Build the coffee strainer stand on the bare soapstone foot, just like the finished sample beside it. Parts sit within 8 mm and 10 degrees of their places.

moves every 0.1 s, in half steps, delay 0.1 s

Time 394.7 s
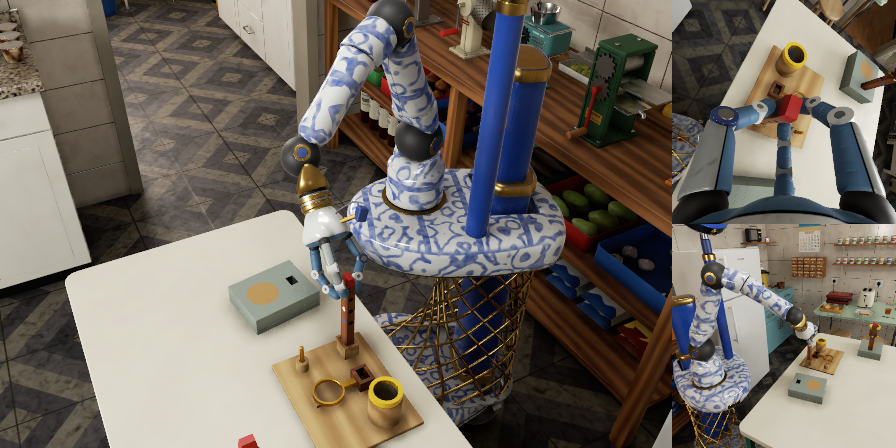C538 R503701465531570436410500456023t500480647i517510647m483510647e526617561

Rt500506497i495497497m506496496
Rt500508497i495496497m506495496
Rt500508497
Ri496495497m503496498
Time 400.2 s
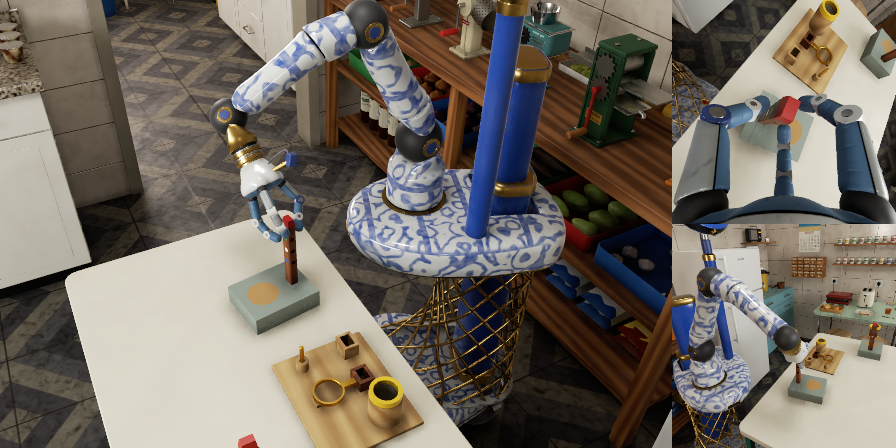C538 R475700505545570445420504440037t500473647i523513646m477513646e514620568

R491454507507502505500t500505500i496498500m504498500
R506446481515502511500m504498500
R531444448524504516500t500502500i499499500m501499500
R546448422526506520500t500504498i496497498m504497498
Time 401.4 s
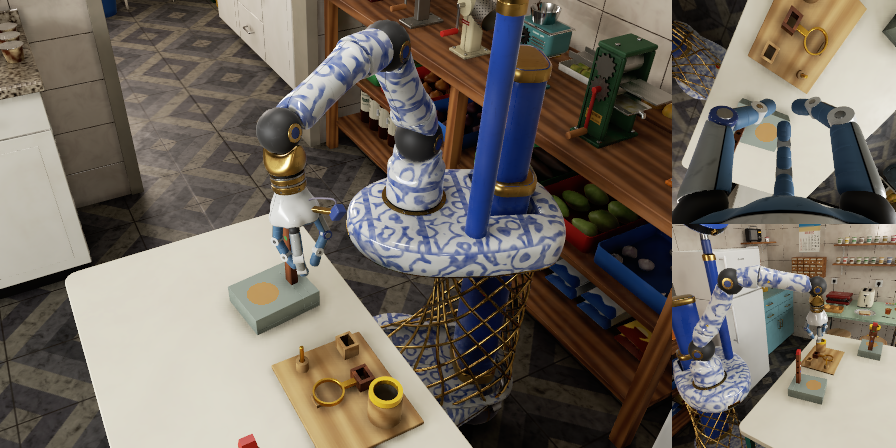C538 R485694469513598484413503451023t500481646i516509646m483510646e523625546

R494580430518504514500
R495576446514504512500
R498562469508502508500
R498544488503502503500
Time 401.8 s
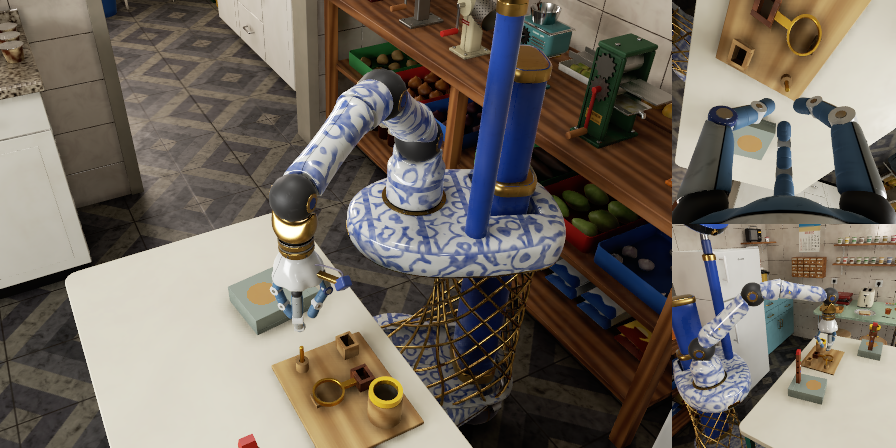C538 R484709456503600497411502454025t500480646i518511647m482510647e521640527

R498522499
R497510501
hold
hold
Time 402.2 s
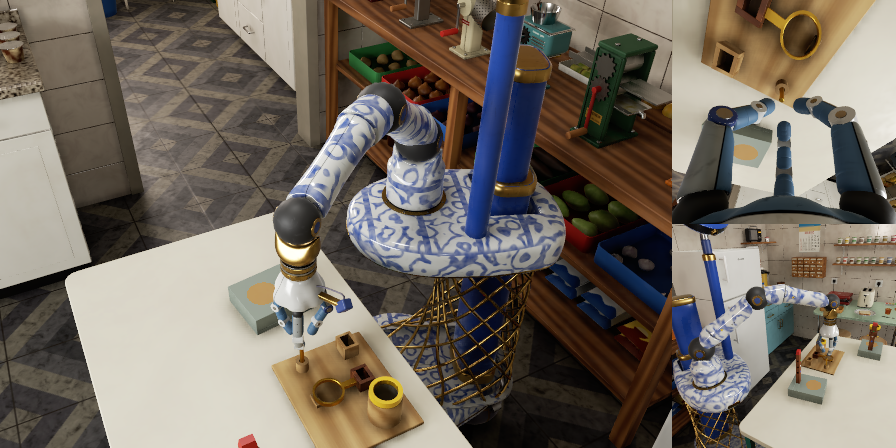C538 R484717453501600500411500455025t500480646i518511647m482510647e521643524

hold
hold
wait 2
R500514504
R499528508499500497500t500502500i497498500m502499500
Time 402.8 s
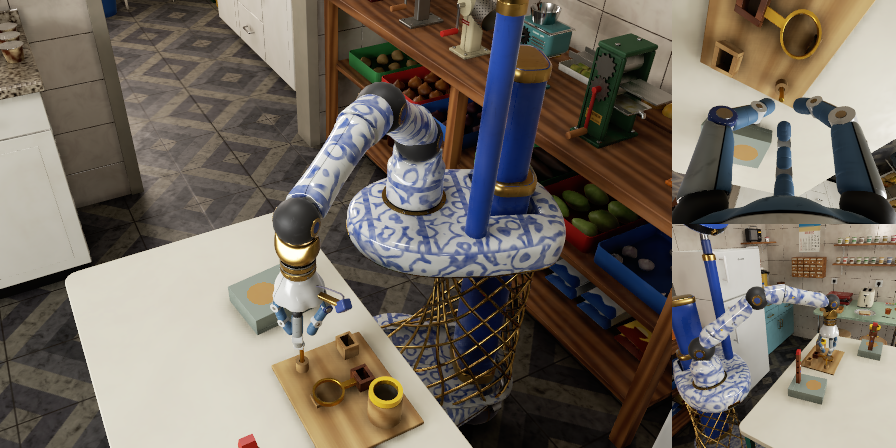C538 R483717453501600500411500455025t500480646i518511647m482510647e521643525

R497538507i497498499m502498499
R497540507t500505498i493496497m507496497
R500536504t500501500i499500500m501500500e505504493
R502528501t500502499i497498499m503499499
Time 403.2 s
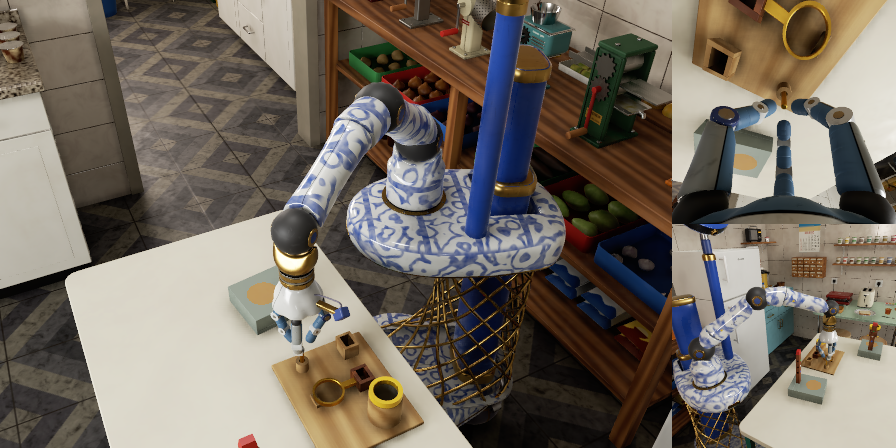C538 R483724455502600499411501455019t500482646i515509646m485509646e520644525

R503516499t500500501i501500501m499501501
Rt500501500i499499500m501499500
Rt500504499i495497498m505497498
Rt500503501i498499501m502498501
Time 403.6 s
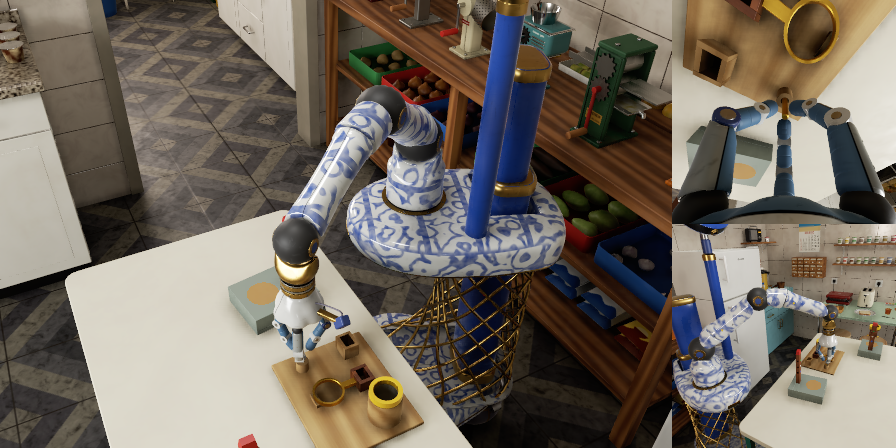C538 R483728455502600499411501455016t500483646i514508646m486508646e521644524

Rt500503501i498499501m502499501
Rt500503501i498499502m501499502
Rt500505500i496498500m503498500
Rt500505500i495498500m504498500
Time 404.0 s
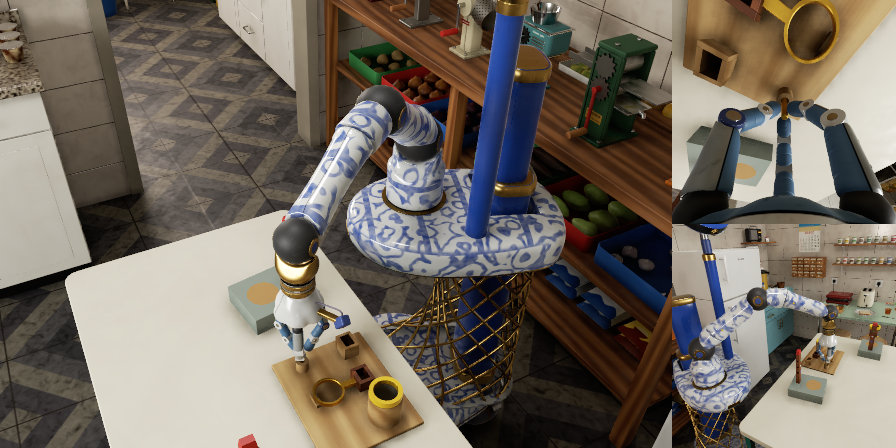C538 R483728455502600499411501455009t500487647i511506647m489507646e521644524

Rt500505500i497498500m504498500
Rt500502499i497498498m502499499
Rt500505497i492495495m507496496
Rt500506495i490494493m508495494
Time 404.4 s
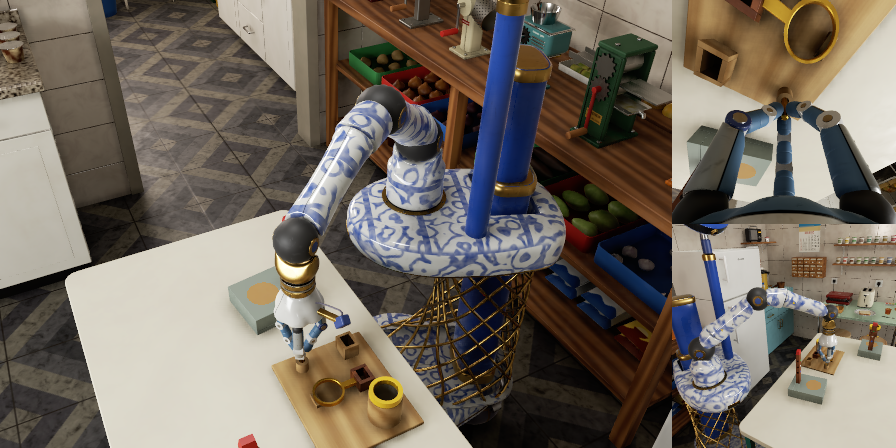C538 R483728455502600499411501455005t500490648i509506648m491506647e521644524

Rt500506496i491494494
Ri492495495
hold
Rm507496496
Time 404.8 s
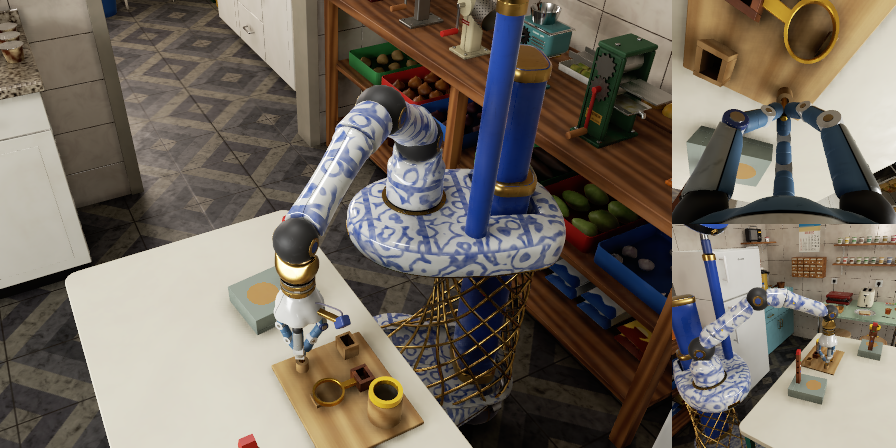C538 R483728455502600499411501455003t500490646i508505646m491505646e521644524

R499496502
R499478502
R497460503498500499500
R482450516490498494500
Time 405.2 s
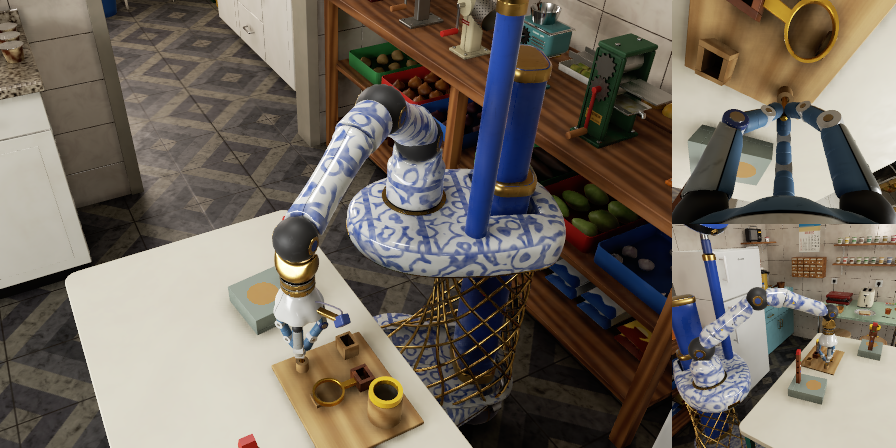C538 R483727455502600499411501455003t500490646i508505646m491505646e521644524

R466452535481498488500
R453464550474498485500
R449480555469498481500
R446490557467498480500
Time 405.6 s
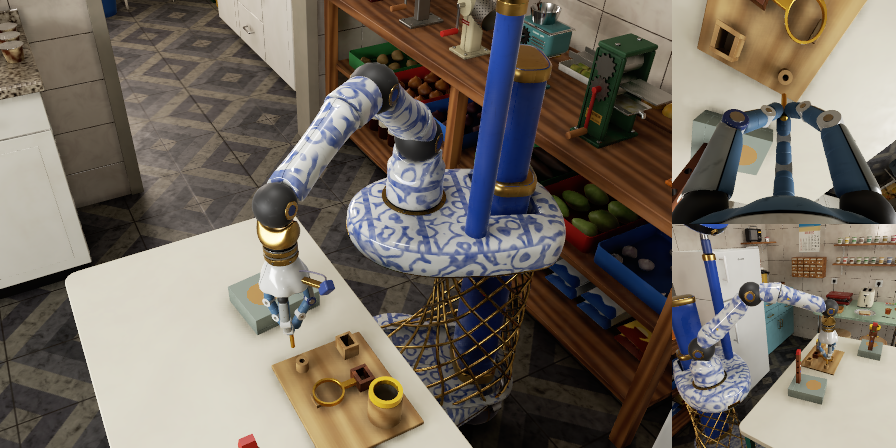C538 R477717461509599487411502454003t500490646i508505646m491505646e516636534

R445492559467498480500
R447492560467496480500
R451492560467496480500
R457494562467498480500
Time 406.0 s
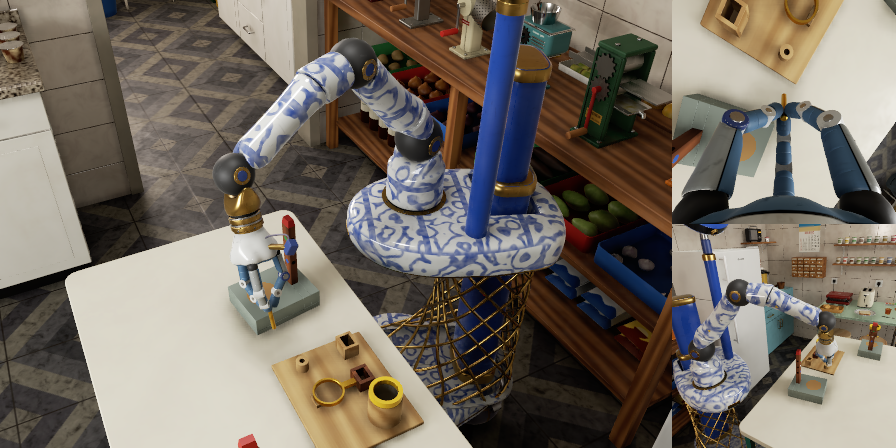C538 R466715472523590463412503452003t500490646i508505646m491505646e506631549

R463496563467498480500
R468498565467496480500
R475498565467496480500
R481498566467496480500
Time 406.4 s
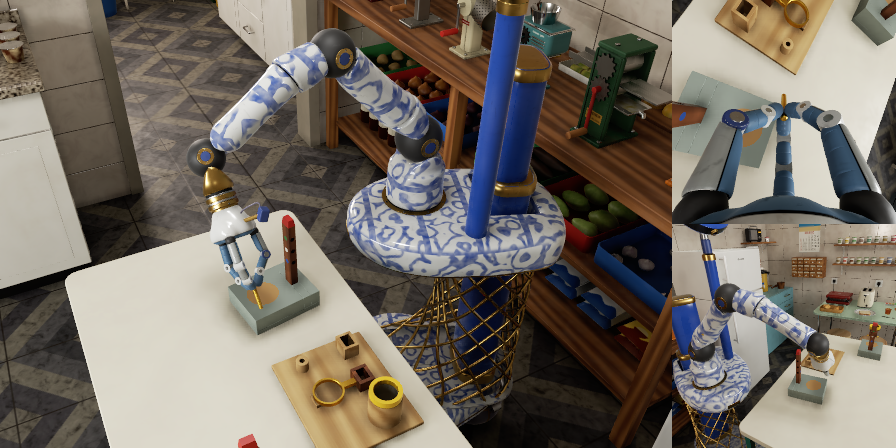C538 R459713485535575444414503450003t500490646i508505646m491505646e497632562

R488502569468496478500
R494504571468498478500e464524550
R500504572467498480500e467524549
R507504570465496479500
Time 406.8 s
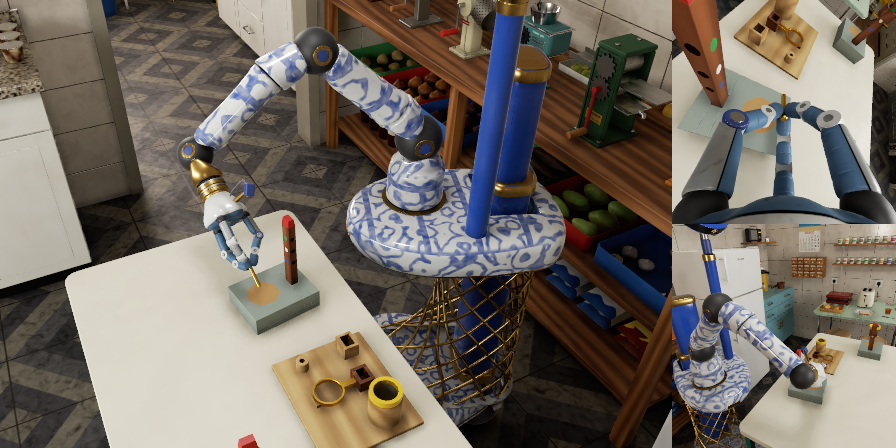C538 R456712499546553428415503448003t500490646i508505646m491505646e489636574

R510506574465496479500
R512506574467496480500
R515506573467496480500
R517506568467496480500
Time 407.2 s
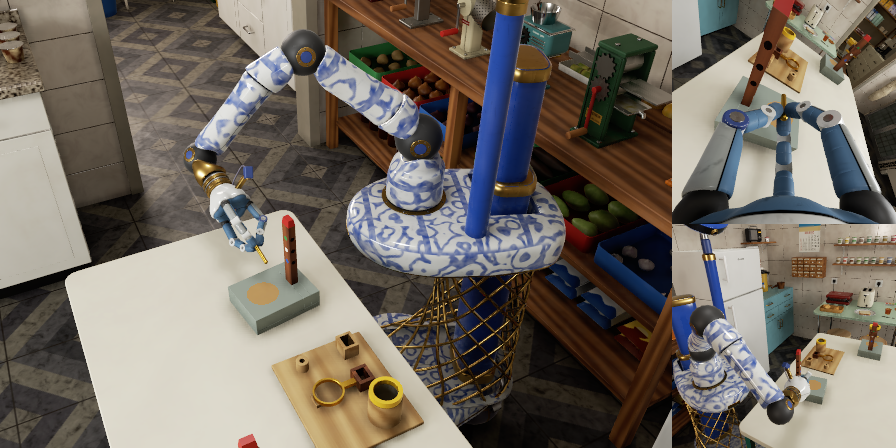C538 R458712514553526419416501446003t500490646i508505646m491505646e482643585

R519506558469496481500
R523504527478496486500
R525502497488498493500
R518500488
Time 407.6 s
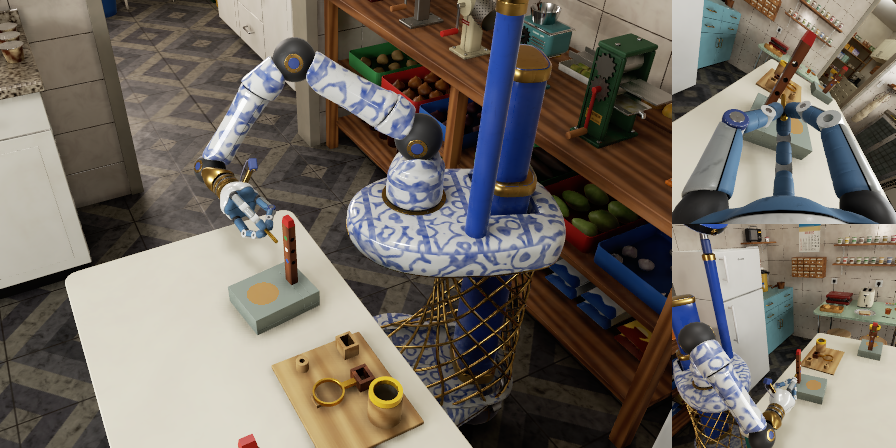C538 R462713526556501417417500444003t500490646i508505646m491505646e477651595

R508500492
R501500498
hold
hold
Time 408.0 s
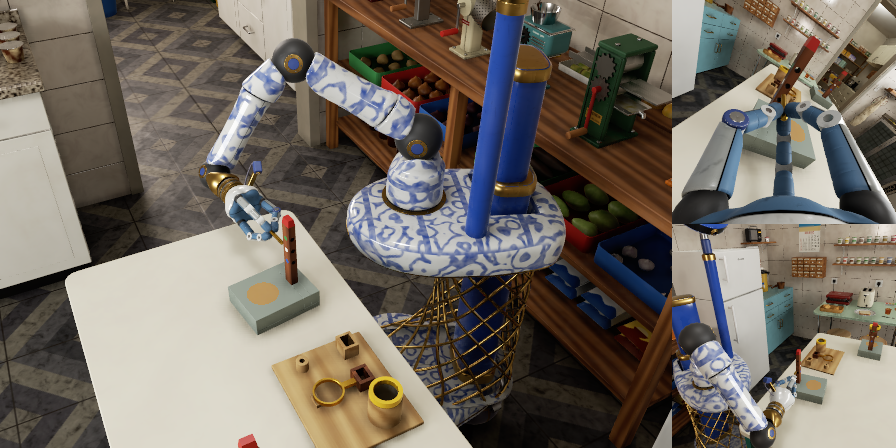C538 R464713524556499417417500444003t500490646i508505646m491505646e477651594

R505494493498500499500
R508490486497498497500
R510490482
R507492483498500499500
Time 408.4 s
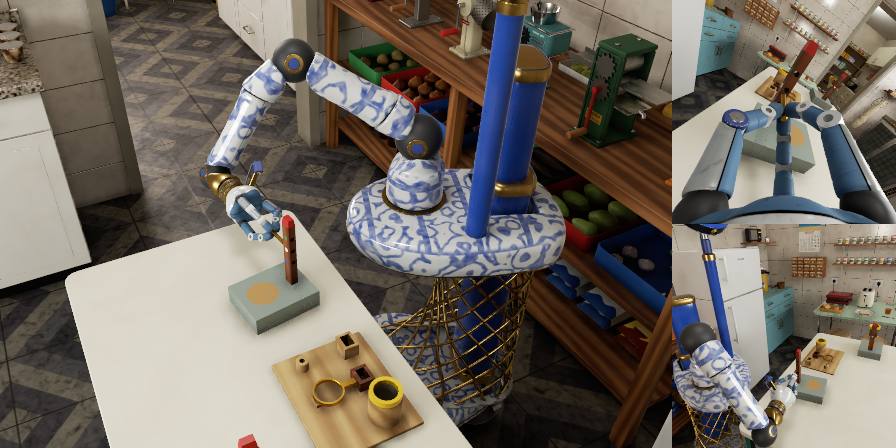C538 R465711522557498418418500443003t500490646i508505646m491505646e477651594

R509494484
R511496485
R514498482
R516500478
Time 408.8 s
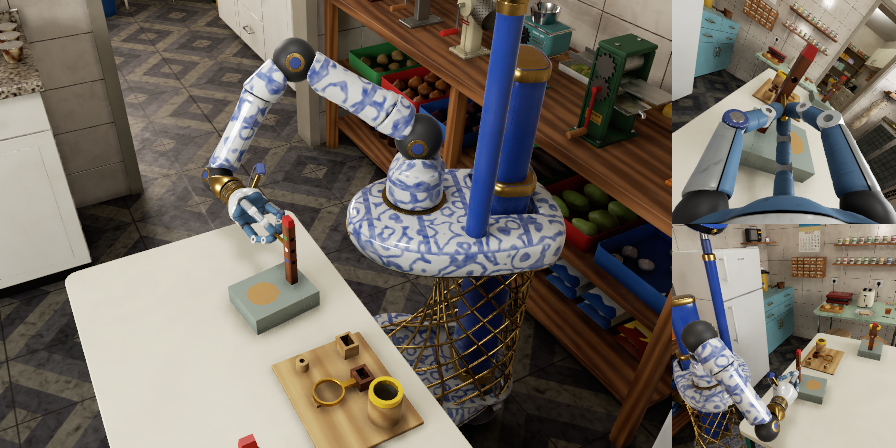C538 R467710518557497418418500443003t500490646i508505646m491505646e477650593

R517500475
R518498473
R517498475
R516500476
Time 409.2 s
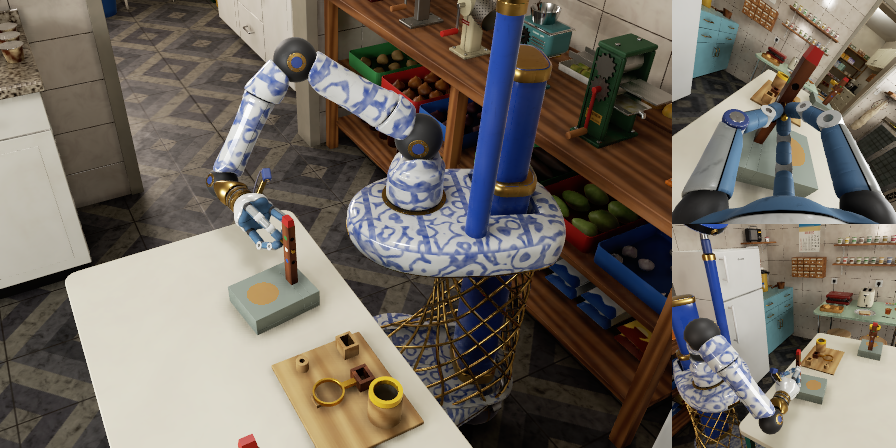C538 R470710514557497418418500443003t500490646i508505646m491505646e478649590

R510498487
R504498495
hold
Rt500505498i494495496m506498497
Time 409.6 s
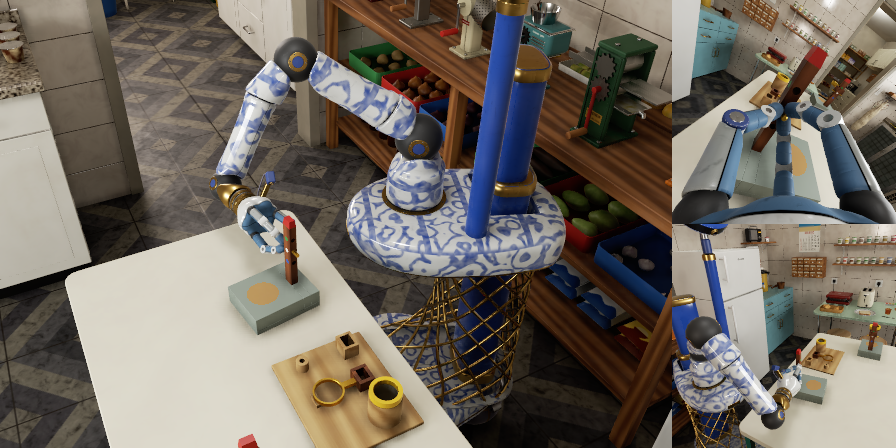C538 R472710510557497418418500443003t500490646i508505646m491505646e478648589

Rt500504498i495496497m505498498
Rt500501499i498499499m502499499
Rt500499500i500501500m499500500
Rt500499500i501501500
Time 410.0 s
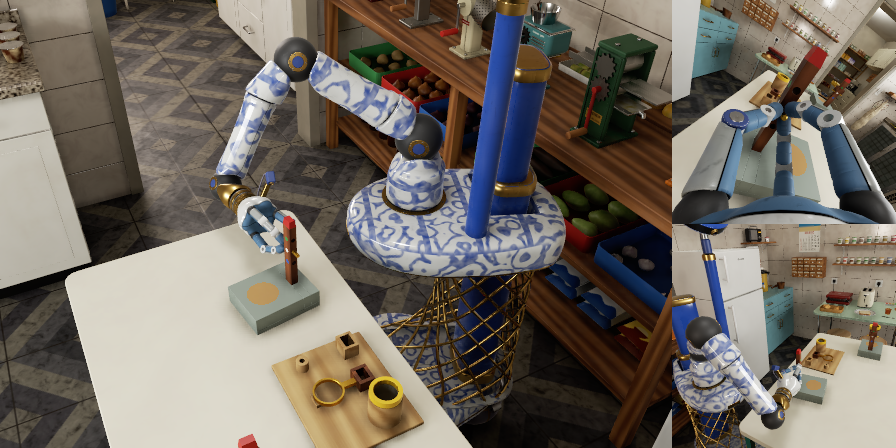C538 R472710510557497418418500443005t500490646i509505647m491505646e478648589

Rt500498500i501501500m498501500
Rt500498500i502501500m498501500
Rt500496500i503502500m496502500
Rm497502500
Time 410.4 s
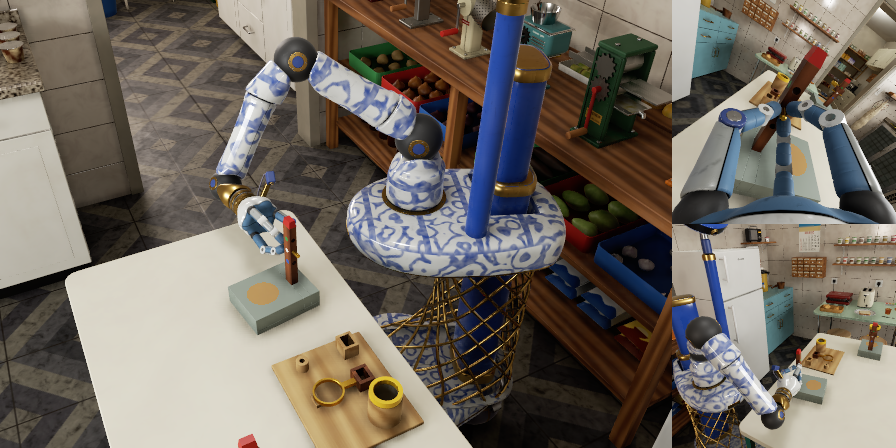C538 R472710510557497418418500443009t500487646i511506647m489506646e478648589

hold
hold
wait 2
R489500517t500497500i503502500m497502500
R486502533502500501500e501498507
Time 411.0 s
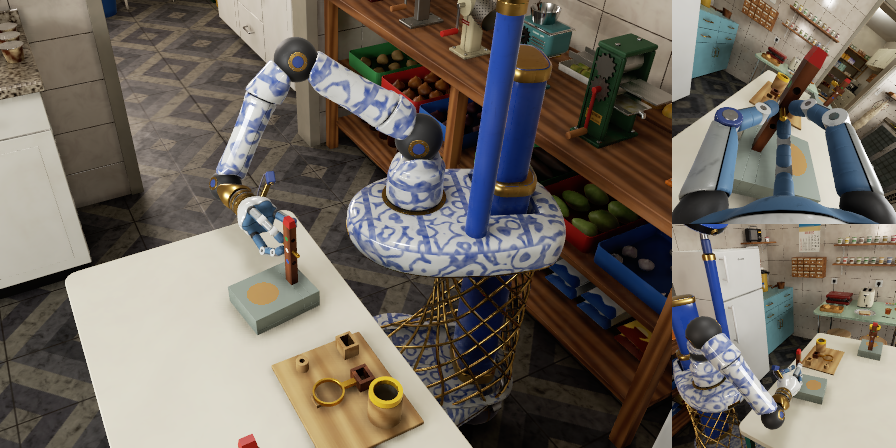C538 R472710511557497418418500443015t500484646i513508647m486508646e478648589

R519500532510502506500t500492500i508504500m493504500
R565494516519502512500t500488500i511506500m489506501
R596492503524502515500t500484500i514508500m486508501
R604492494528500516500t500487500i512507500m488507500
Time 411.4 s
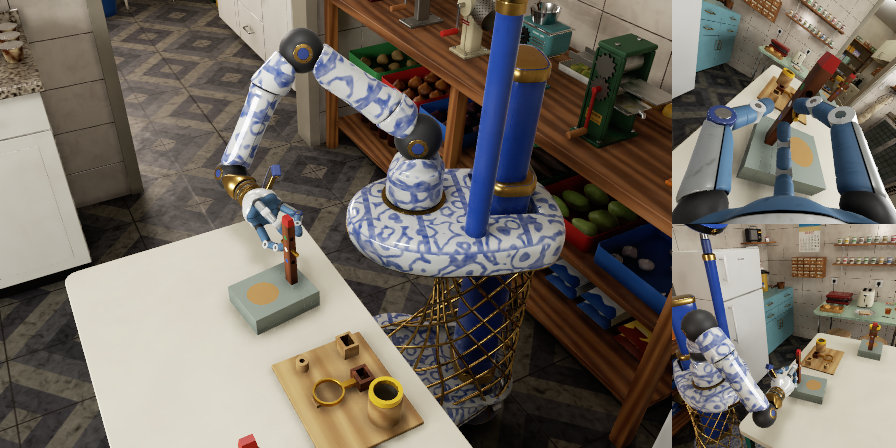C538 R474711516556503417417500444026t500479646i518510647m481510646e484641590

R604492481530500517500
R597494469531502519500
R581500456533502520500i502501500m499501500
R563502444533502520500
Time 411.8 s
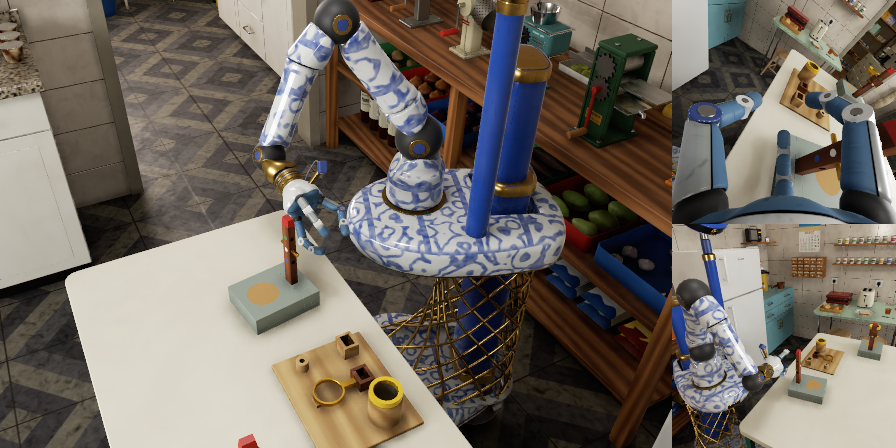C538 R498710512552530420416502446056t500464647i531518647m468518646e504623585

R539504432533502520500
R525506424533504520500
R514508415533504520500
R507510410533504520500
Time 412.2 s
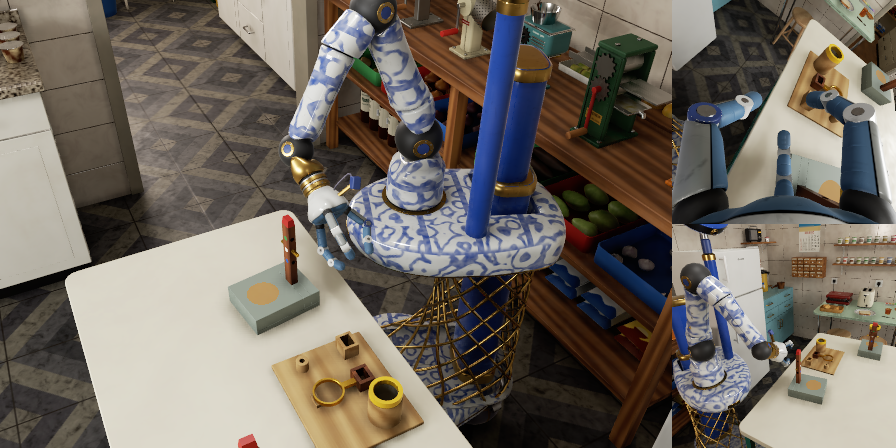C538 R508712501545553428415503448057t500463647i532518647m468518646e520616577

R504510408533504520500
R503510406530506521500
R502510403530506521500
R502510401530506521500
